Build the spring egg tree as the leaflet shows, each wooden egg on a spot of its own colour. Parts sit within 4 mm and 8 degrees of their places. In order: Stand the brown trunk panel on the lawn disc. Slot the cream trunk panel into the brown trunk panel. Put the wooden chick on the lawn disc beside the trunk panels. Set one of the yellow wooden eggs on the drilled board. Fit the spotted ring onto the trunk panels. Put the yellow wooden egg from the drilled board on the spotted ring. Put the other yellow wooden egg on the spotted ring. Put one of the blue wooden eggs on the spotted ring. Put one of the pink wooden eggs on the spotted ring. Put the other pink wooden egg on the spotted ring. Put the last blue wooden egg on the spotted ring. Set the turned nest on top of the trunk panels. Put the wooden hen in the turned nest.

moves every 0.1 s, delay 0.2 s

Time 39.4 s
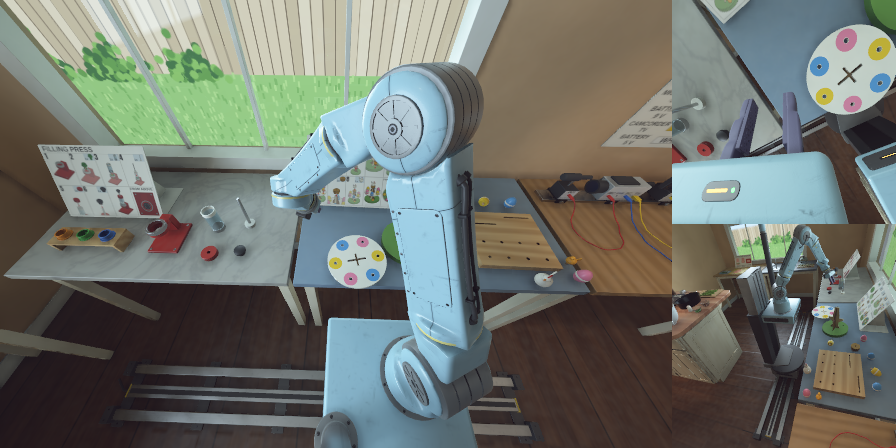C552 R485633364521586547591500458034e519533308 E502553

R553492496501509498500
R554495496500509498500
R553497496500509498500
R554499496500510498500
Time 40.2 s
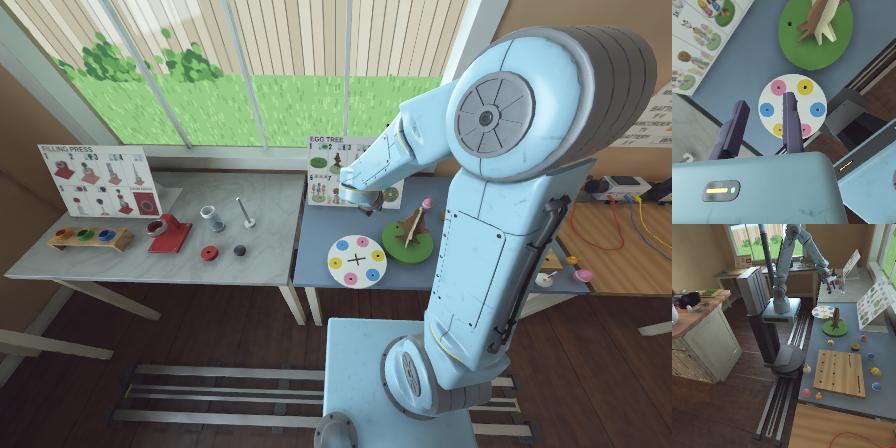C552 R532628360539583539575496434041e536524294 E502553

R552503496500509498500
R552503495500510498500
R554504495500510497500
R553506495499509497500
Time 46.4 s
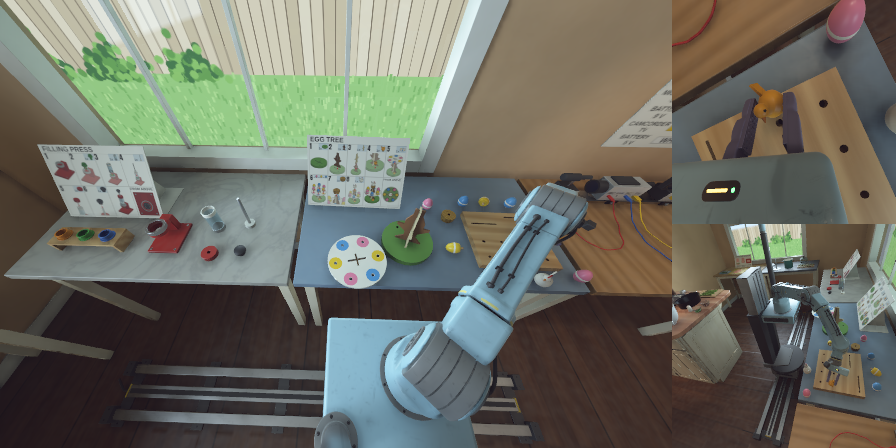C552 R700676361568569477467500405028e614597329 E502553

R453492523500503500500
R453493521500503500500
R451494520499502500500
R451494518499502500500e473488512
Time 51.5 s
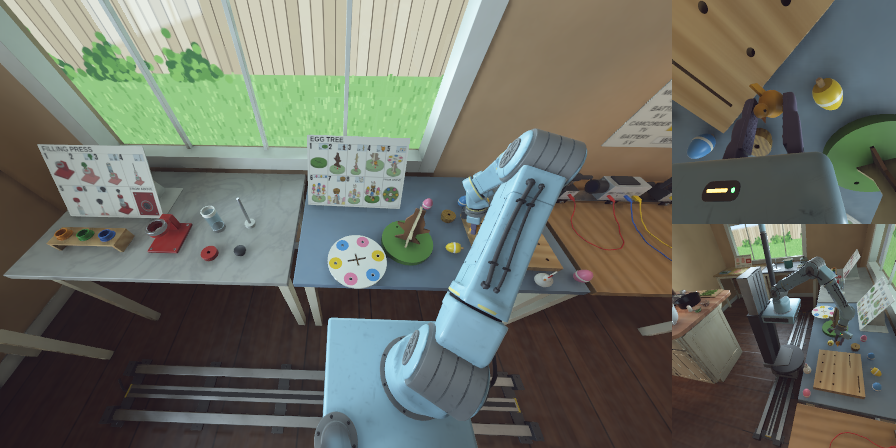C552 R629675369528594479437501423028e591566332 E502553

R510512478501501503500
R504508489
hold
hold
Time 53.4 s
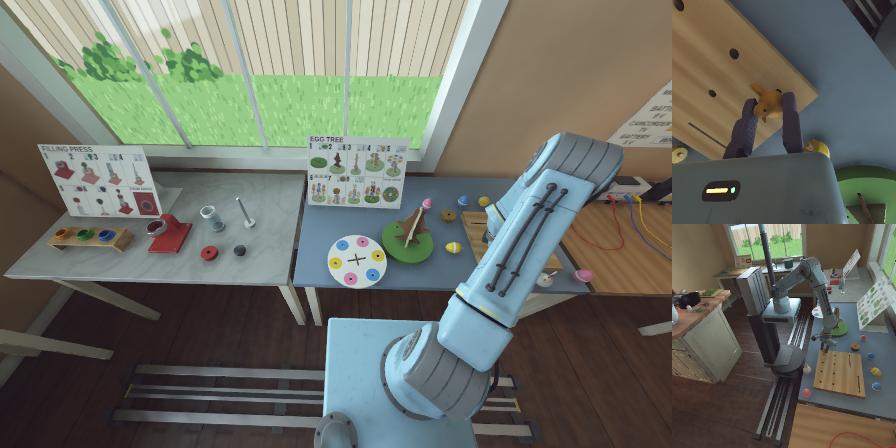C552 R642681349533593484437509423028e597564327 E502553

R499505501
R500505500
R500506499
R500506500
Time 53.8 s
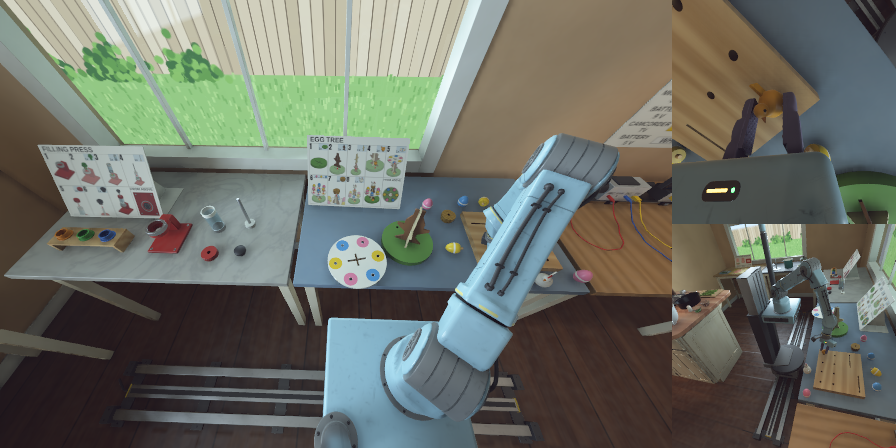C552 R642683349534593484437509423028e597565327 E502553

R500506500
hold
R499505501
hold
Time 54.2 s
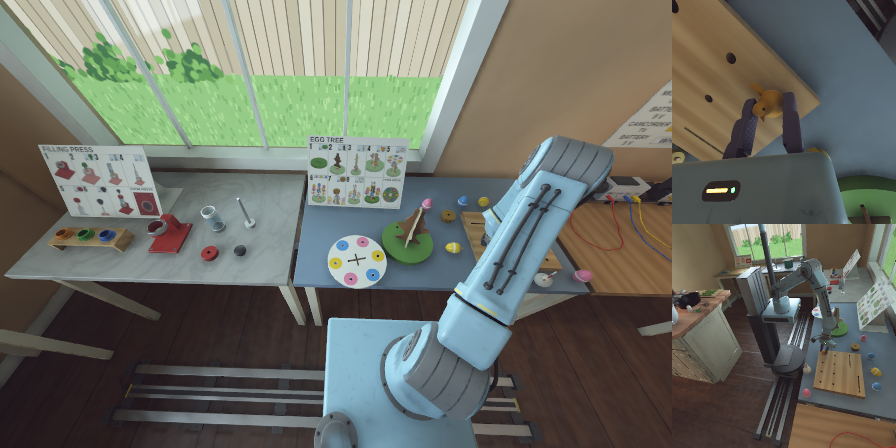C552 R643685349534593484437510423029e597567329 E502553

hold
R498504501500500501510
R498504501500500501507
hold
hold
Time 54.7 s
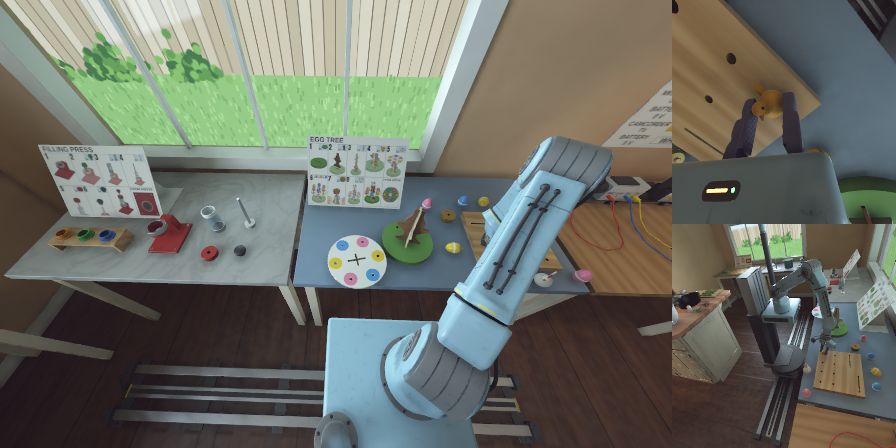C552 R643685349534593484437510423029e597567329 E502553

hold
hold
hold
hold
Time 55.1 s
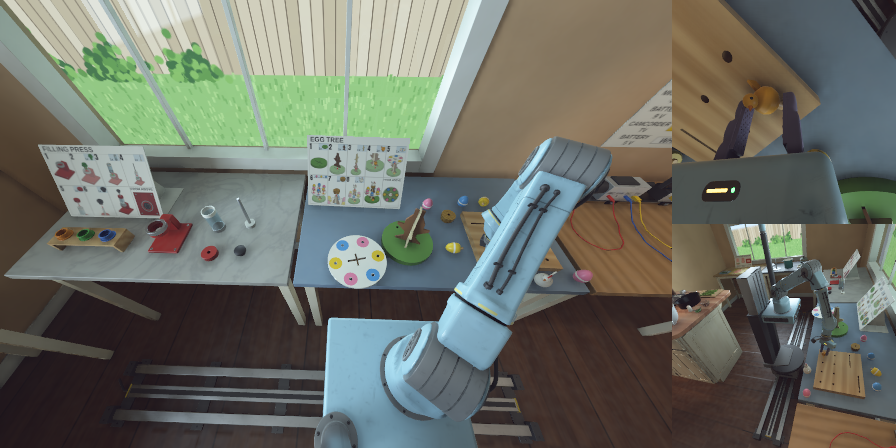C552 R642686349534593484437509423036e597568329 E502553

hold
hold
hold
hold
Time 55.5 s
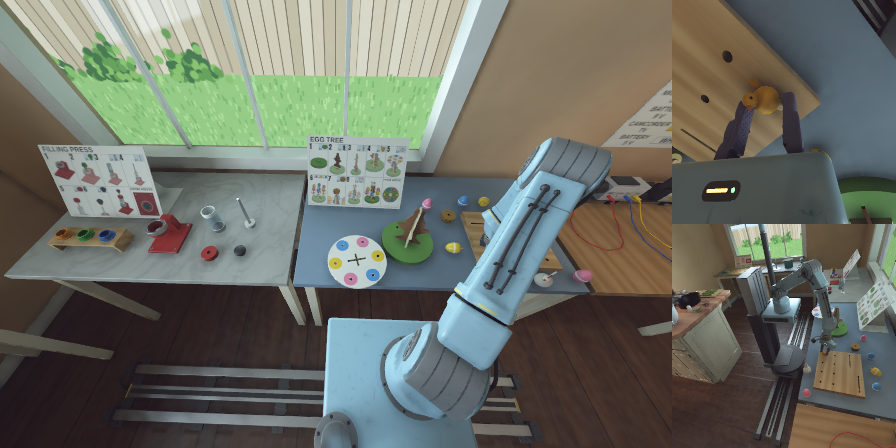C552 R642686349533593484437509423036e598568329 E502553

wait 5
R500500500500500500505
hold
hold
hold
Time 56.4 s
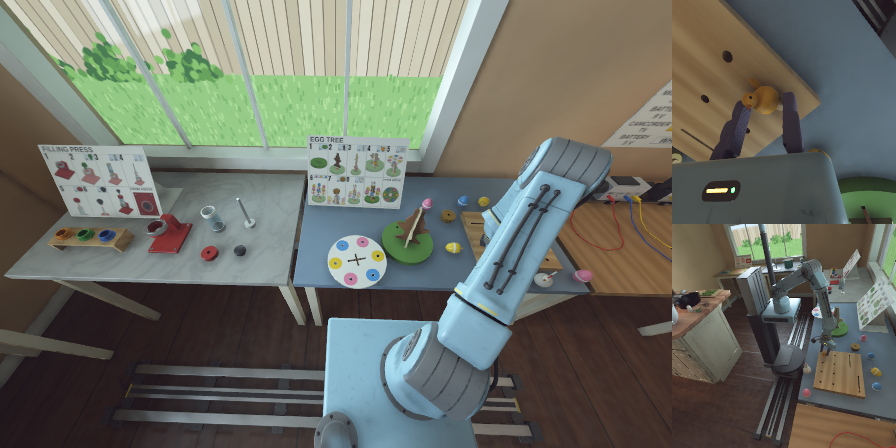C552 R642686349533593484437509423041e598568329 E502553

hold
hold
hold
hold
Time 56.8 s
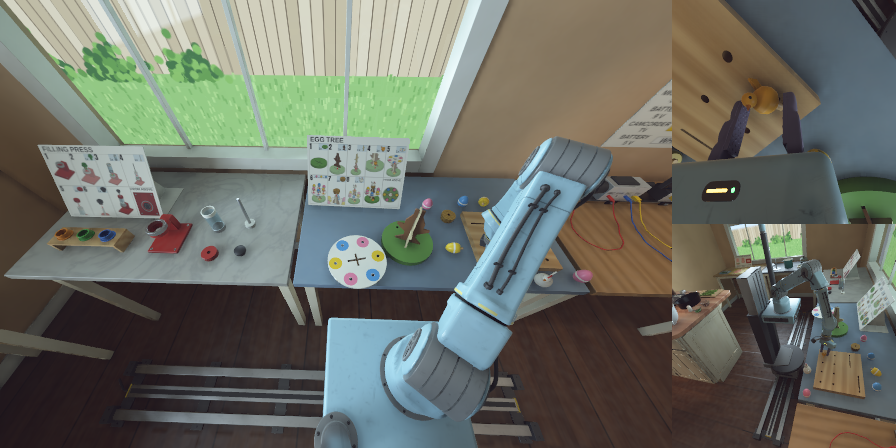C552 R642686349533593484437509423041e598568329 E502553

hold
hold
hold
hold
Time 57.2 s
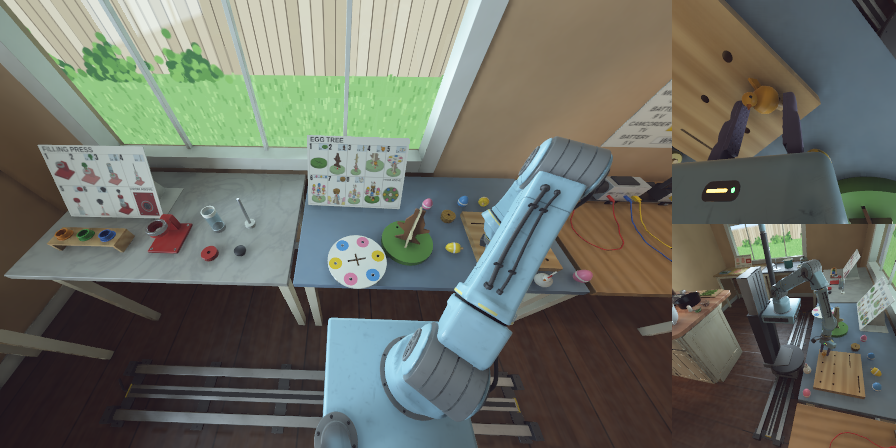C552 R642686349533593484437509423041e598568329 E502553

R500498501
R496488503
R493479504500499501500
R495480503499492505500
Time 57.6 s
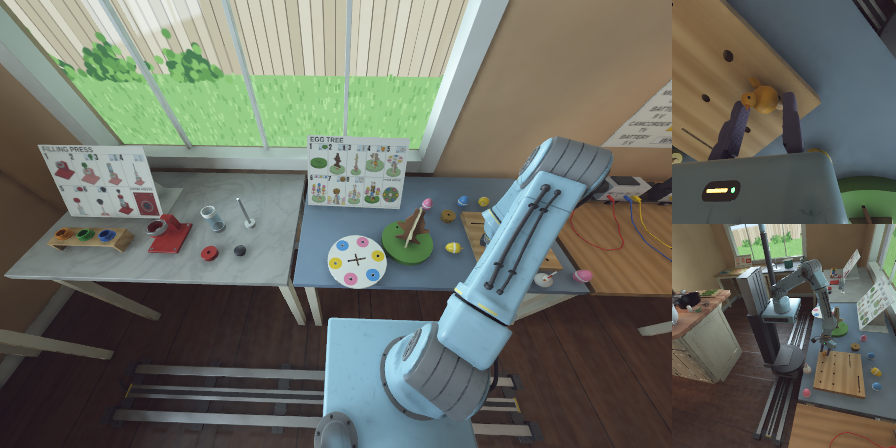C552 R642685350533593484437509423041e597567328 E502553

R501488500498486511500
R506492498499481515500
R508492498500478517500
R508493498501477517500
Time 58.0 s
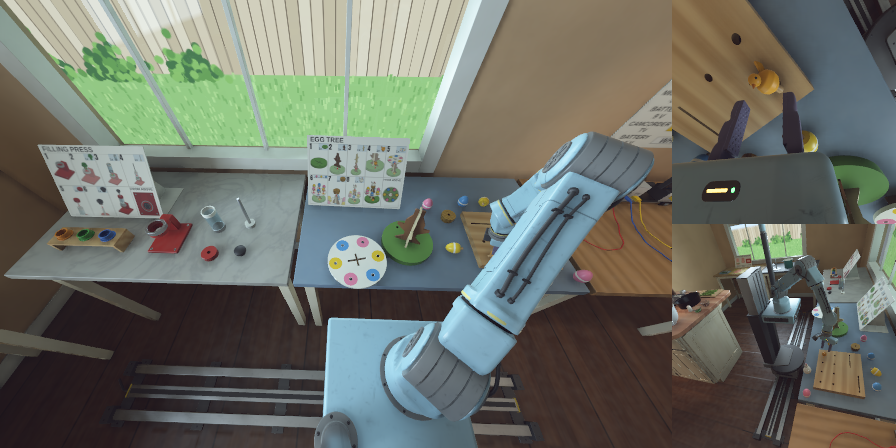C552 R641678350525596487449502414041e600562321 E502553

R509494498502476517500
R510495497503476516500
R510497497504477516500
R508501498505481513500
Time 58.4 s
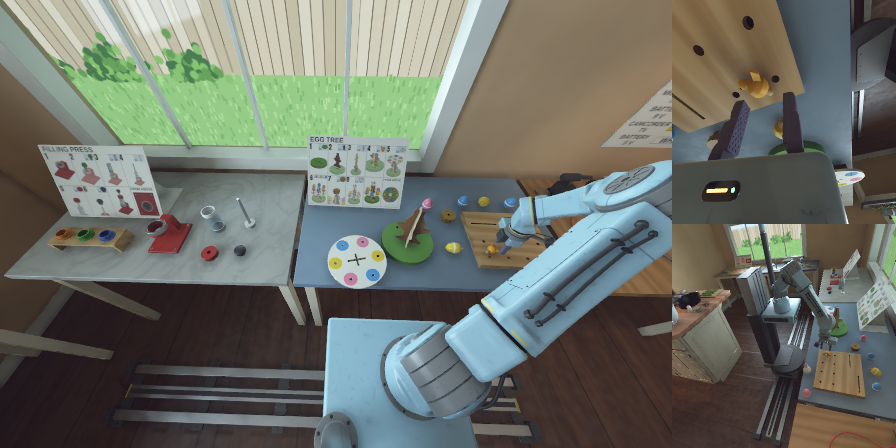C552 R645674349505600494483495402041e616563305 E502553

R506504499504487509500
R503503499502493505500
R501501500501497502500
hold
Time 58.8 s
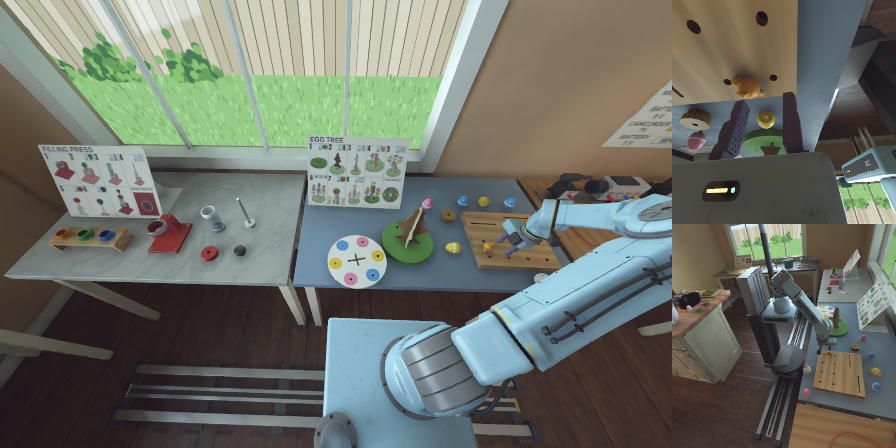C552 R648674349489599499509500400041e626570294 E502553

hold
hold
hold
hold
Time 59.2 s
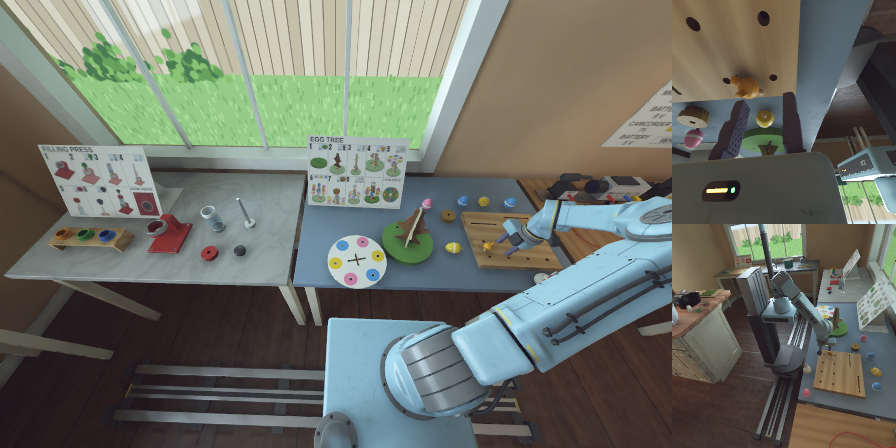C552 R648675349489599499510500401041e627571294 E502553

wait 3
R500497503500494500500
R500493507500487501500
R500494510499484501500
R499497511499483501500
R500499512500482501500
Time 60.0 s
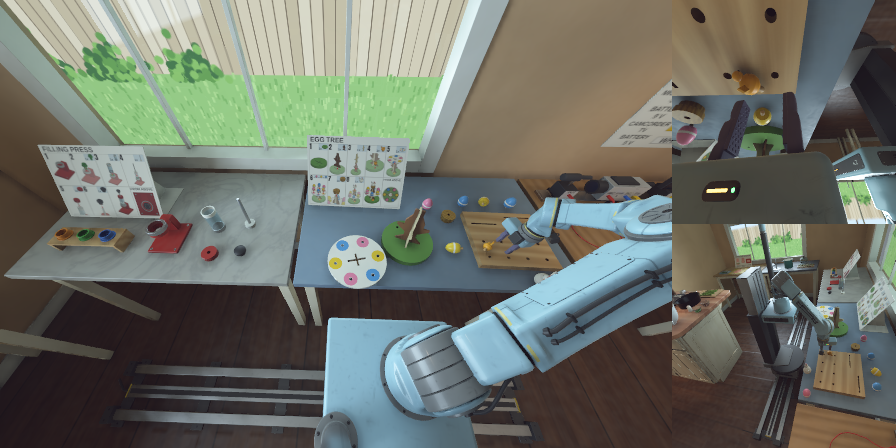C552 R648673350488599498520500402041e627571294 E502553

R500500512500482501500
R500502512500482500500
R500503511500483500500
R500505509500485501500
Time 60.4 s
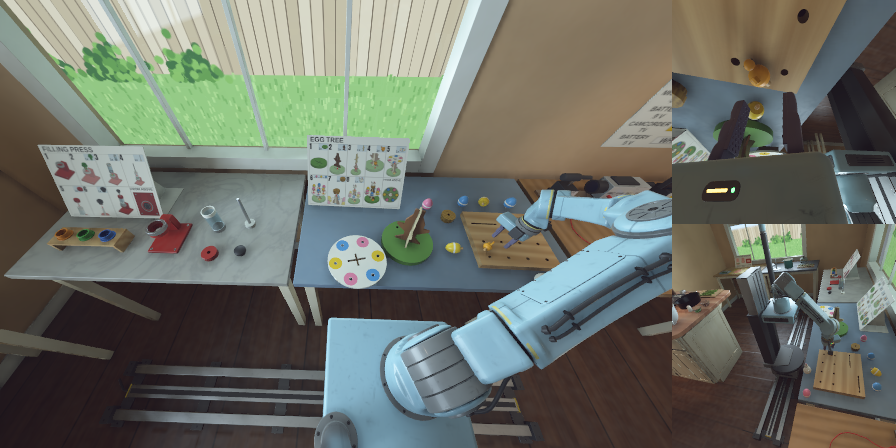C552 R648672355488599494545500411041e627574298 E502553

R500507507500487501500
R500505504500492500500
hold
hold
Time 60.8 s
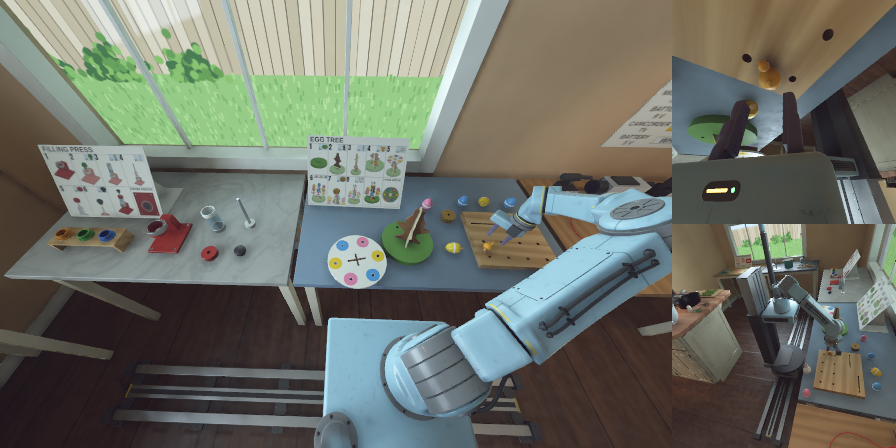C552 R648674359489599491565500424041e627578302 E502553

hold
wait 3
R499509498499504501500
R498518497498508501500
R497522498498506501500
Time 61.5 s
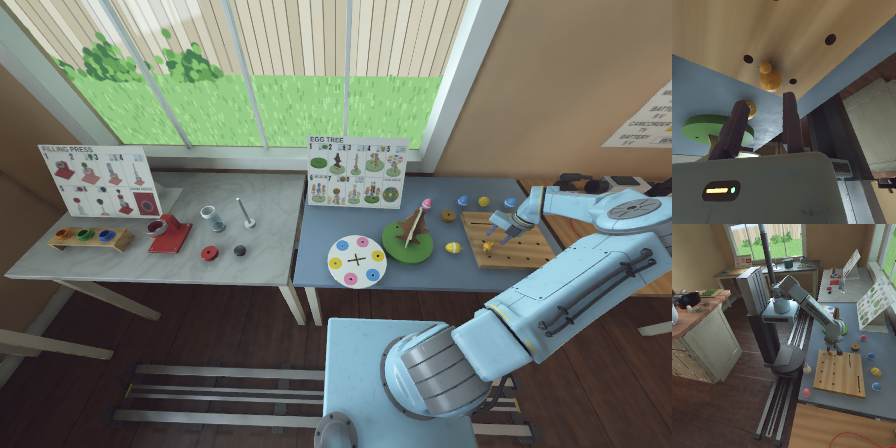C552 R648675360490599491567500425041e627578302 E502553

R496521499499502501500
R497519499500500501500
R498515500
R498508500
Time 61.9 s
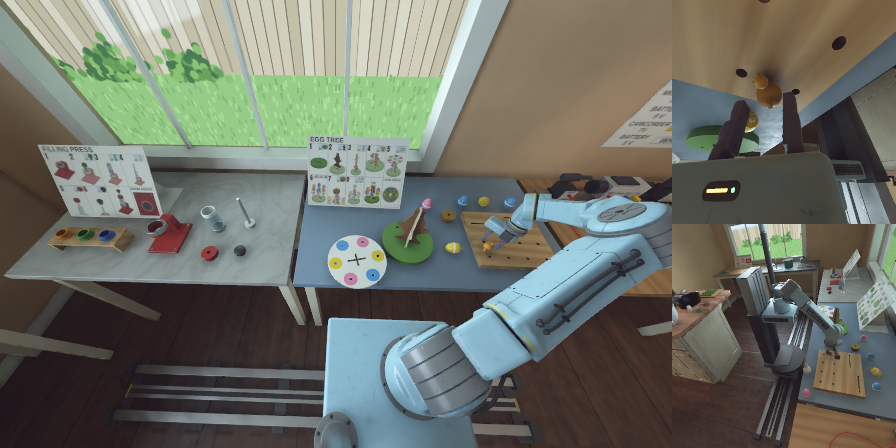C552 R646683359487599489560499420041e628584304 E502553

hold
hold
R500500500500500500482
hold
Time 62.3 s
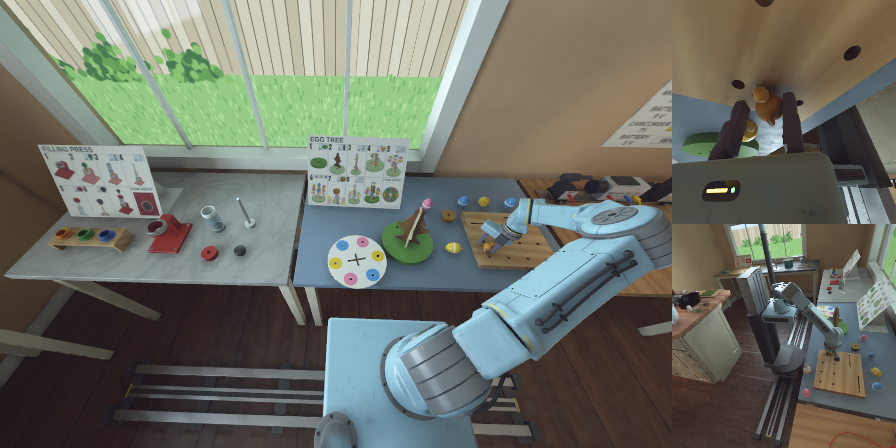C552 R646688359487599490561500421041e629586305 E502553

hold
hold
hold
hold
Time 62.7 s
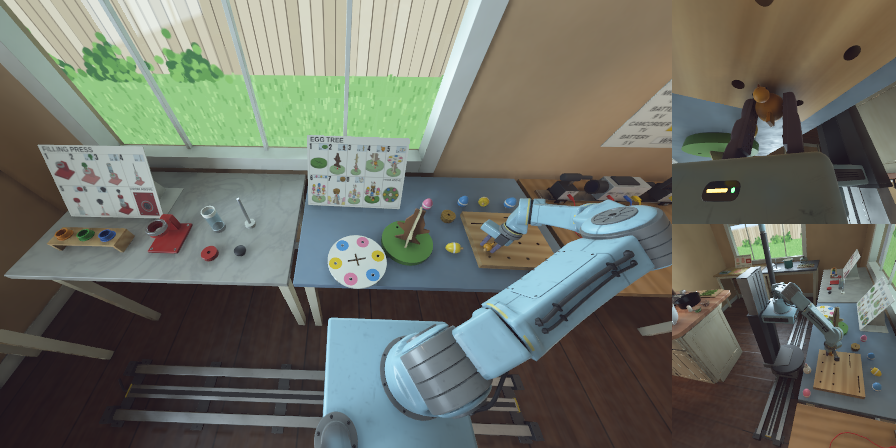C552 R646688359487599490561500421029e629586305 E502553

R500490500498502500490e499496499
R500482500495504499500
R500484501490508494500
R498492502485511489500
R497495504485513484500
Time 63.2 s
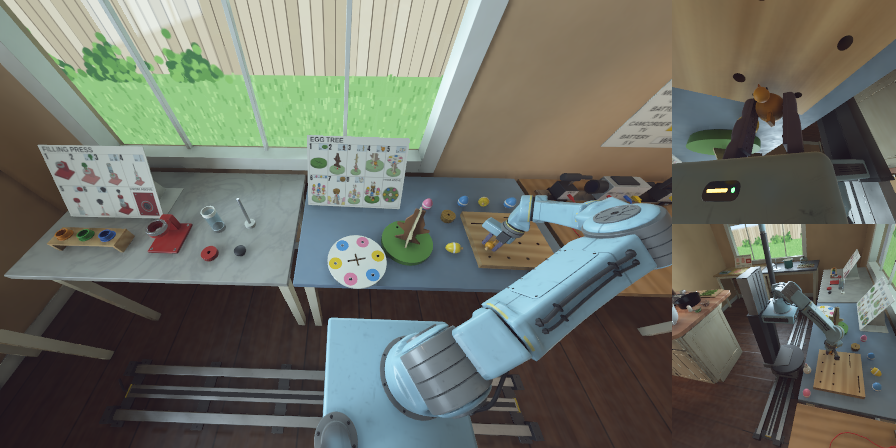C552 R646684359487598487558497419028e628584305 E502553

R498495504487515481500
R498495505490515479500
R497496506492515478500
R496495507494516477500
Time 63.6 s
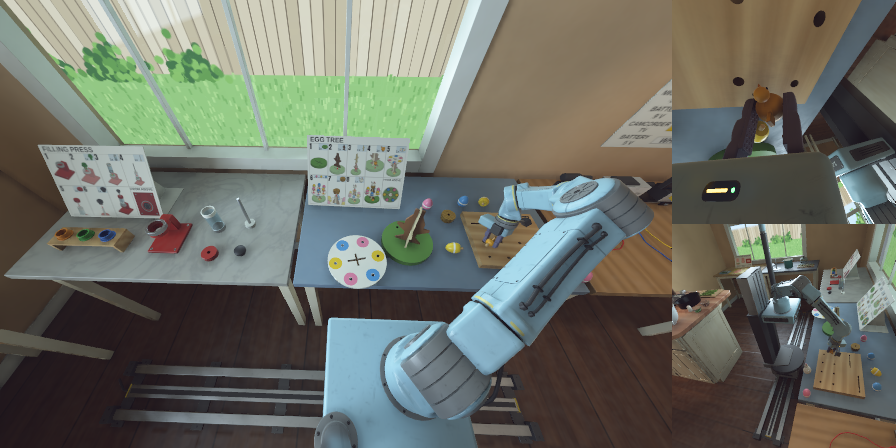C552 R645681360503595468537469412028e618581319 E502553

R496496507495516476500
R496496508496516476500
R496497508497515477500e476509523
R496497508498514477500
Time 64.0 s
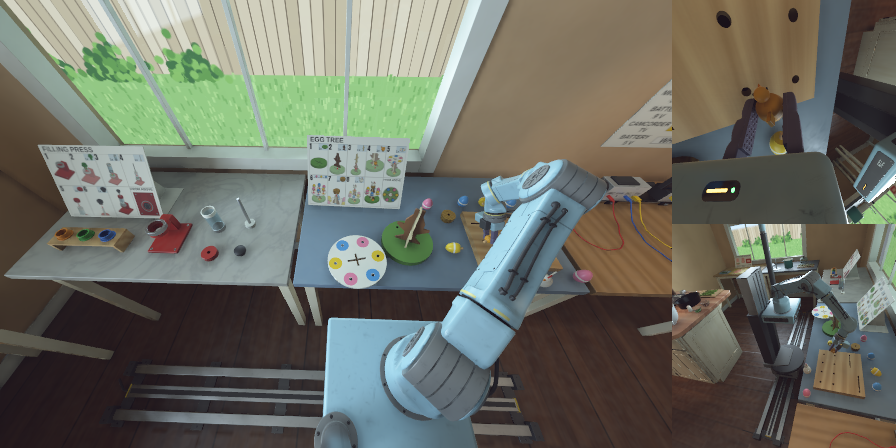C552 R643679362524586455502453412028e606581331 E502553

R495498508499515476500
R494498508500514476500
R495498508501513475500
R495499508502512475500
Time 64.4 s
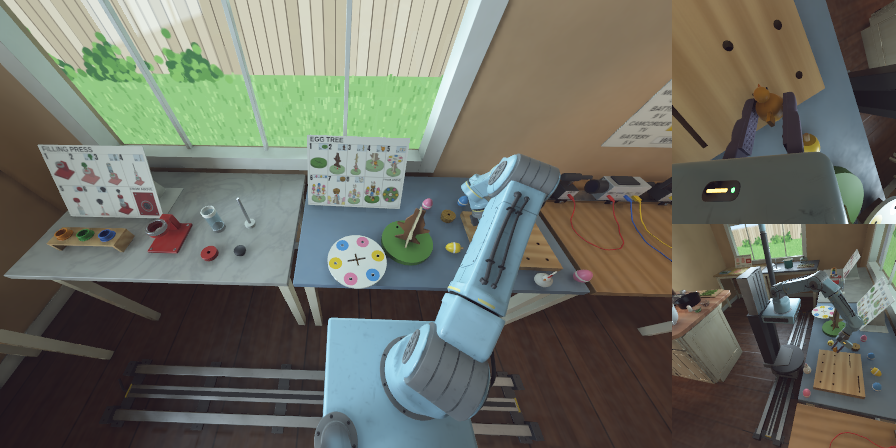C552 R641677366541573445465457417028e595585340 E502553

R495499508502511475500
R494500508502510475500
R495502507502508476500
R499507503502506483500
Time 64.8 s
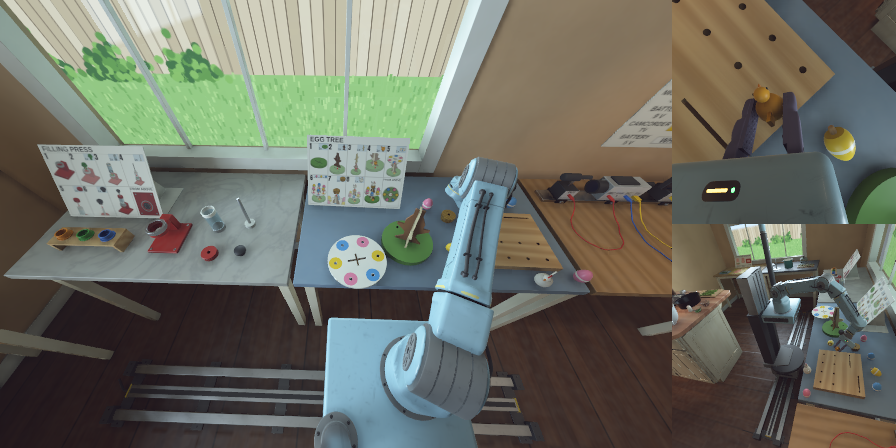C552 R639677369554556437436478426028e584593349 E502553

R503510498501503490500
R503507497
R500503500500500499500
hold
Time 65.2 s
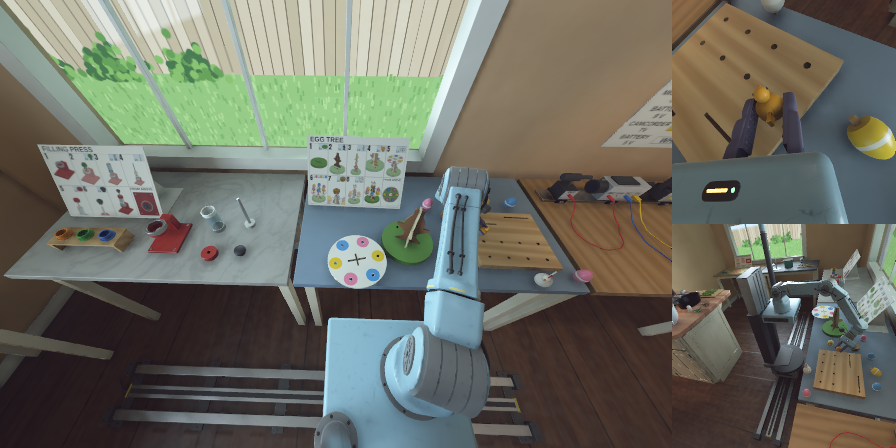C552 R639679371561543433426499433028e577602353 E502553

R500500500
hold
hold
hold
R504502495500499500500e507497497
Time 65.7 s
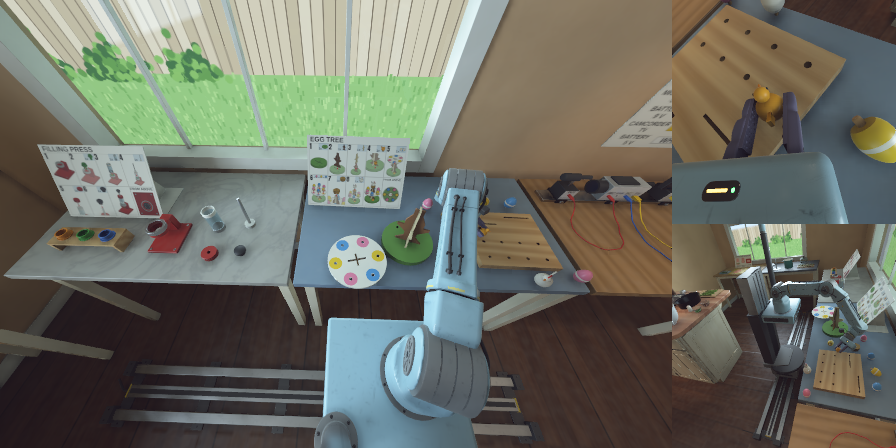C552 R639680371561542433426500433028e577603354 E502553

R509504490500498500500e510496496
R511505489500498500500
R508505491500498500500
R504504495
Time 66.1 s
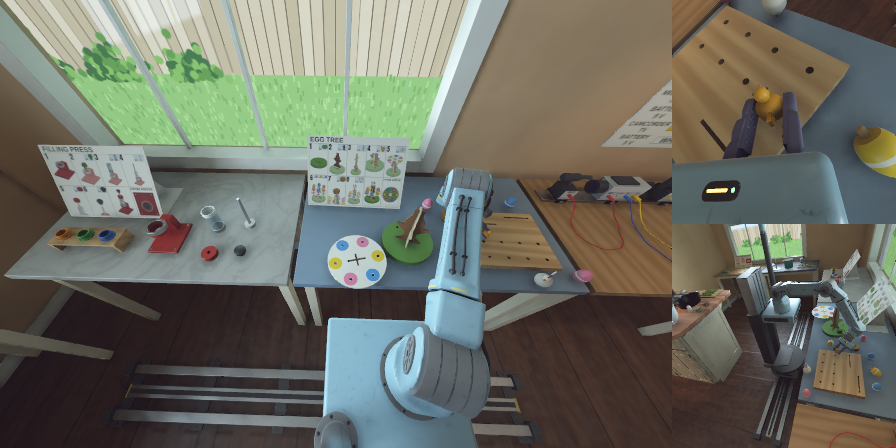C552 R641681368562542434427500431028e580602353 E502553

R501503498
R500503500
R500504500
R500504500
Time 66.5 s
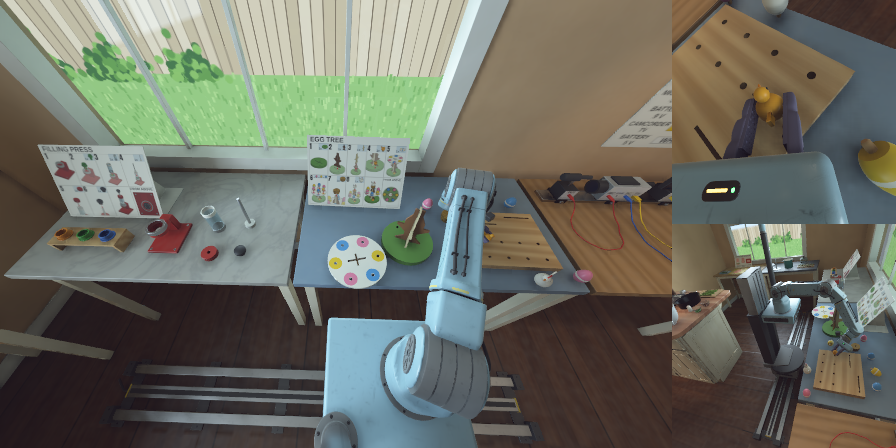C552 R643683366563542435428500430028e581602352 E502553

R500504500
hold
hold
R500499500
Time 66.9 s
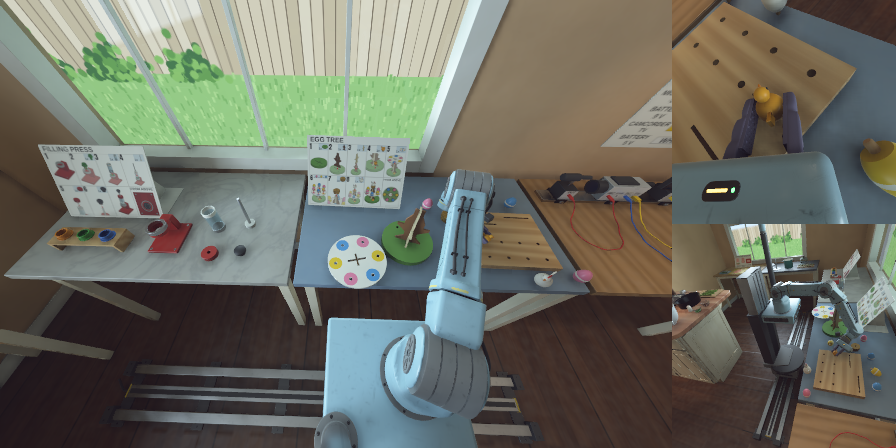C552 R643684366563542435428500430028e581603352 E502553

R500497500
R500496500
R499498501
R499501501
R499503500
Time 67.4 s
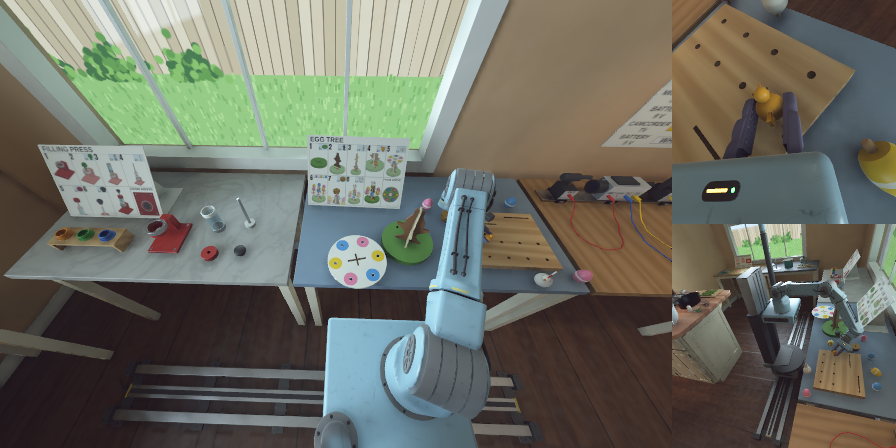C552 R643683366563542435428500430028e581602352 E502553

R500503500
R500504500
hold
hold
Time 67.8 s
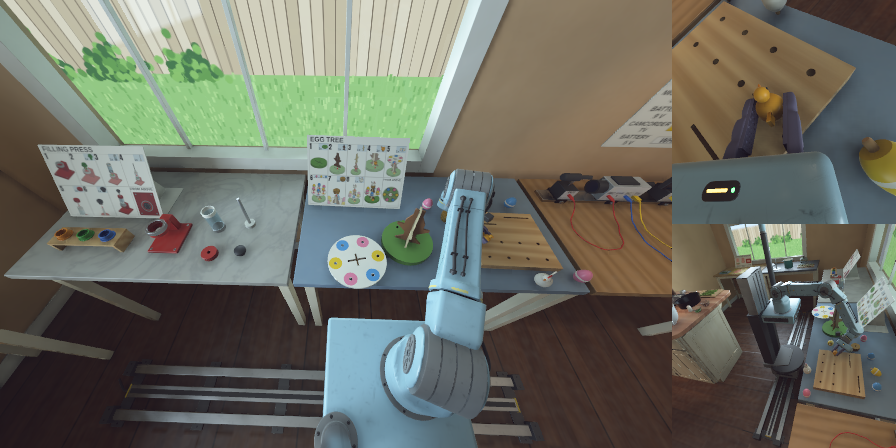C552 R643684366563542435428500430028e581603352 E502553

R500499500
R500497500
R502496499
R503498499
R502501499
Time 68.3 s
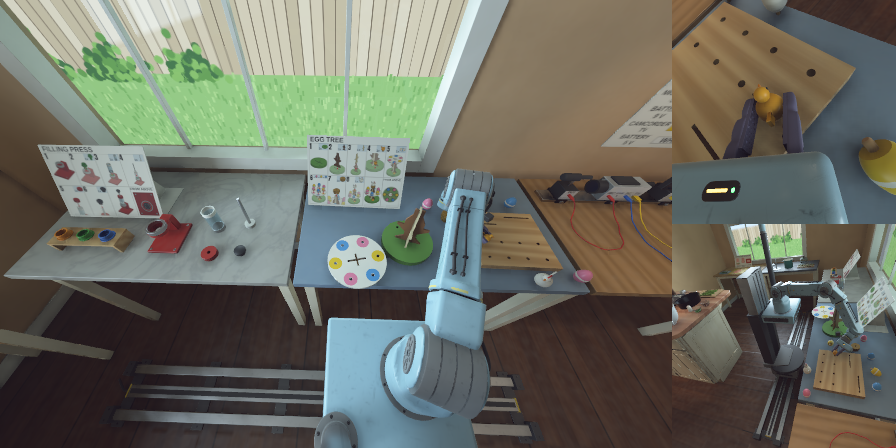C552 R643683366563542435428500430028e581602352 E502553

R501503500
R500504500
R500504500
hold
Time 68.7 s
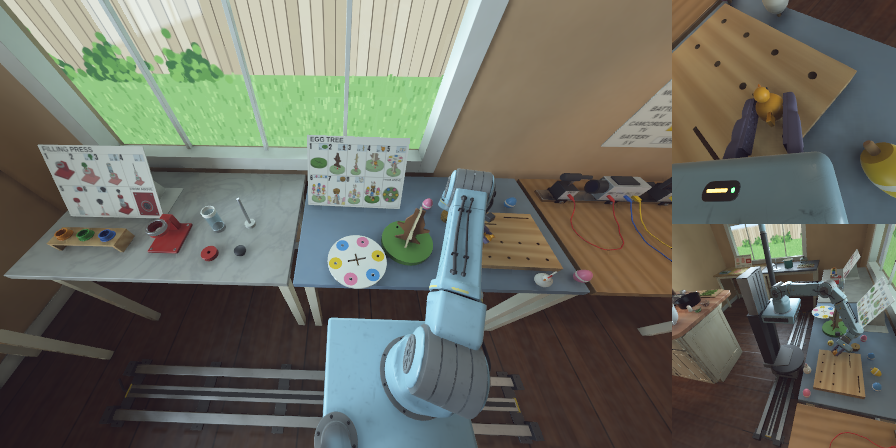C552 R643684366563542435428500430028e581603352 E502553

hold
hold
R500505499
R500508499
R500506499
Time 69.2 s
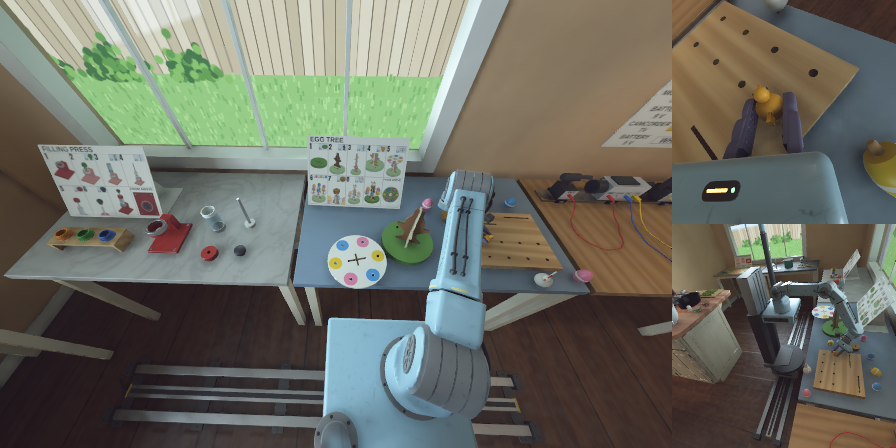C552 R643684366563542435428500430028e581603352 E502553

hold
hold
R500501499500500500513
hold
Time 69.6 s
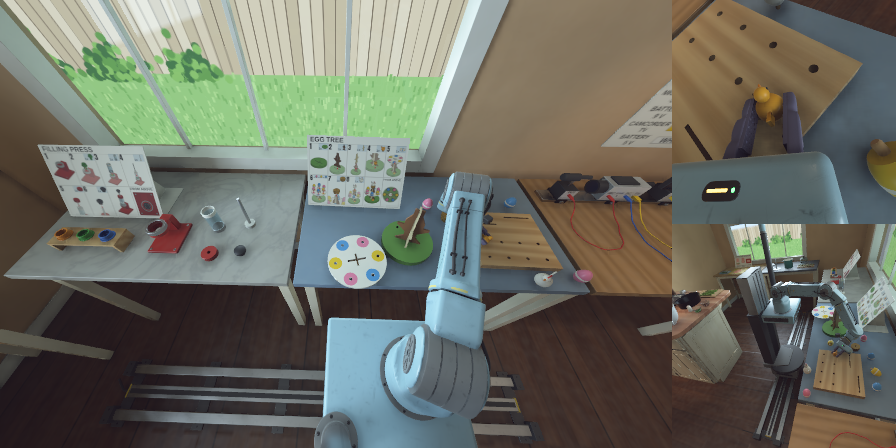C552 R643686366563542435428500430028e581605352 E502553

hold
hold
hold
hold
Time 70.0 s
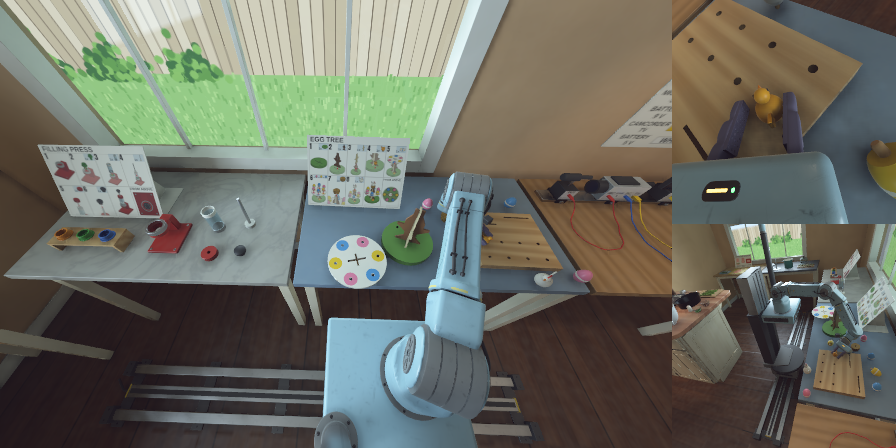C552 R643687366563542435428500430041e581605352 E502553

R499500499
R498497498
R498487499
R499478500502501500500
R500481500509504499500
R500491500516507497500
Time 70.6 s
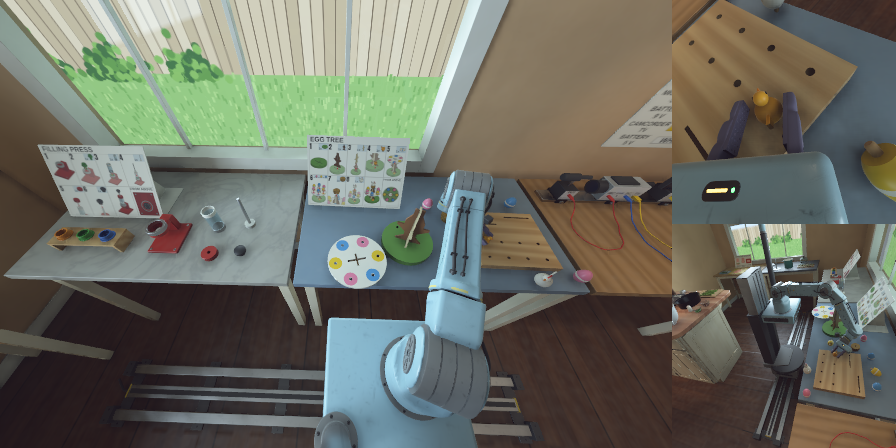C552 R643684365563542435428500430041e581603352 E502553

R500496501521511496500
R499497501524513497500
R499497501524514497500e518477484
R500497502523516497500
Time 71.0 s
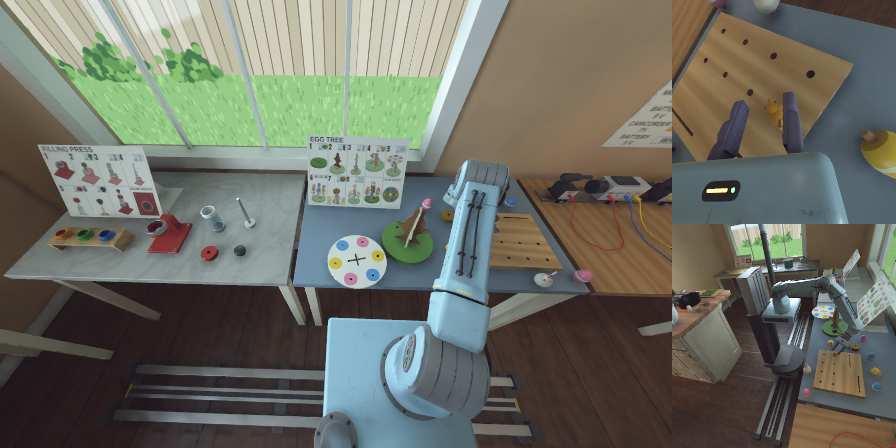C552 R643679365559554439422517440041e584592349 E502553

R500497502523517498500
R499497501523518499500
R499496501521519500500
R500497502520519501500
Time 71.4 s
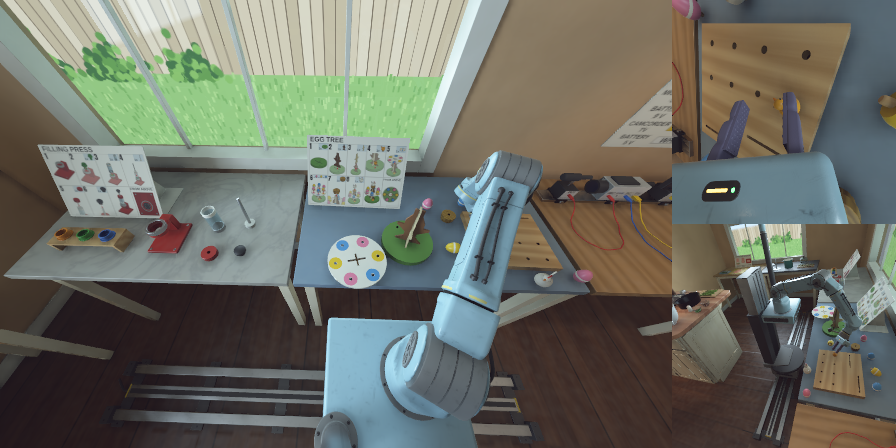C552 R642678366548572449412538470041e591583342 E502553

R500497503520521501500
R499496502519522502500
R499496502518522503500
R500496502517522504500
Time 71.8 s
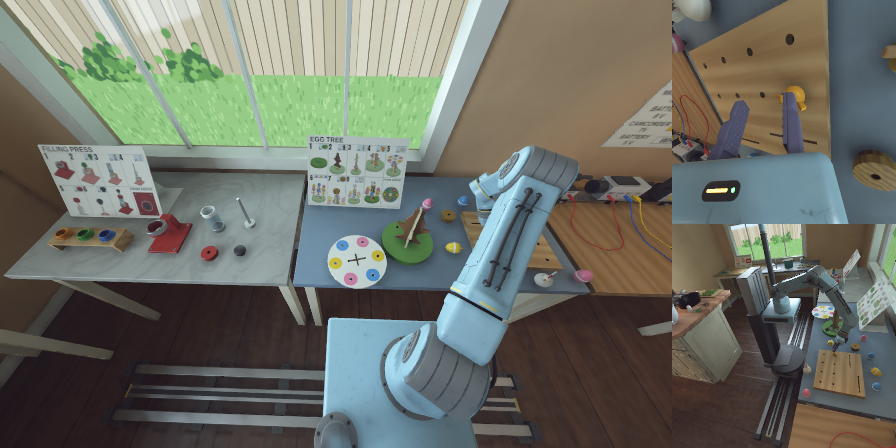C552 R642676367534586462409541511041e597576335 E502553

R500496503516523505500
R501496503515524506500
R501496503514524507500
R501496503513524508500
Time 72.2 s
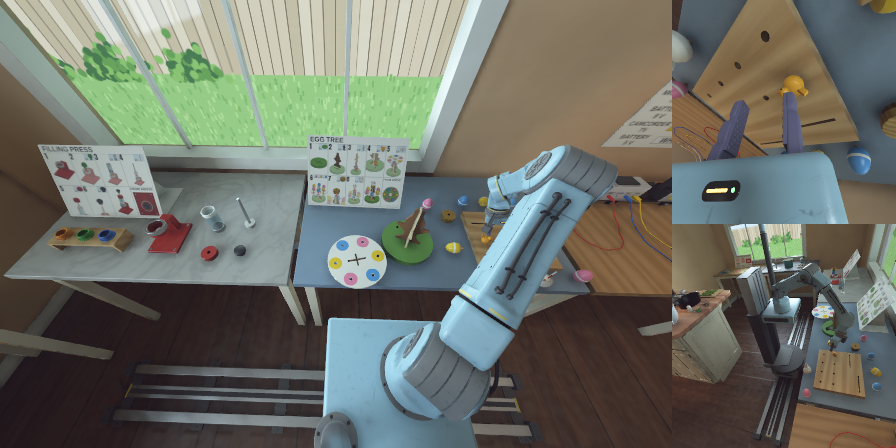C552 R642674368518596477418528551041e603571327 E502553

R501496503512524509500e519499479
R502497503511524509500e519501479
R503498503510525510500
R503499504509524512500
